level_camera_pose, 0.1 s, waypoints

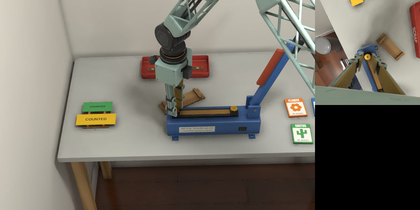R -9 1368 1300, 0 100 0, 48 0 88, 33. Base. Camera 1486, -4 72 69, 100 5 0
R498842575500600500548500588033 B500500500

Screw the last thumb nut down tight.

R498842575500600500502500600034
